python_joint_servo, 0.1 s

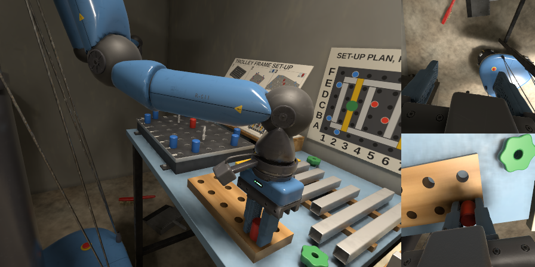R joints 58 13 76 0 -90 -55, 314 -585 39, 0 0 -100, -5 -100 0, 24. L joints 35 13 94 0 -107 -35, 433 464 132, 0 0 -100, 0 -100 0, 94. Torso joints 832. Base. Camera 35 -772 331, 54 77 -34, 83 -55 9
right.servo_j([1.004, 0.233, 1.331, -0.001, -1.565, -0.959])
right.gripper.move(0.024)
left.servo_j([0.613, 0.225, 1.635, 0.000, -1.860, -0.613])
left.gripper.move(0.094)
torso.move(0.832)
base.move(0.000, 0.000, 0.000)

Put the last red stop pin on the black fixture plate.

right.servo_j([1.003, 0.226, 1.402, -0.001, -1.627, -0.957])
right.gripper.move(0.013)
left.servo_j([0.615, 0.225, 1.634, 0.000, -1.859, -0.614])
